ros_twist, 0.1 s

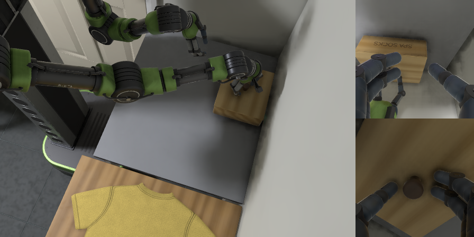R 716 165 94, 6 5 -100, -71 -70 -8, 45, tips 0 -32 146, 12 33 146, -12 29 146. L 523 232 177, 47 0 -88, 1 100 0, 36, tips 0 27 145, 12 -26 147, -12 -26 146. Base. Camera 644 -492 1225, -11 37 -92, 95 30 1

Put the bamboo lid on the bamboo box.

right_twist: {linear: {x: 0.001, y: 0.000, z: 0.137}, angular: {x: 0.00, y: 0.00, z: 0.00}}
right_gripper: {position: 0.044}
right_thumb: {thumb_x: 0.000, thumb_y: 0.000, thumb_z: 0.000}
right_index: {index_x: 0.000, index_y: 0.000, index_z: 0.000}
right_middle: {middle_x: 0.000, middle_y: 0.000, middle_z: 0.000}
left_twist: {linear: {x: 0.005, y: 0.001, z: -0.003}, angular: {x: 0.00, y: 0.00, z: 0.00}}
left_gripper: {position: 0.036}
left_thumb: {thumb_x: 0.000, thumb_y: 0.000, thumb_z: 0.000}
left_index: {index_x: 0.000, index_y: 0.000, index_z: 0.000}
left_middle: {middle_x: 0.000, middle_y: 0.000, middle_z: 0.000}
cmd_vel: {linear: {x: 0.000, y: 0.000}, angular: {z: 0.00}}
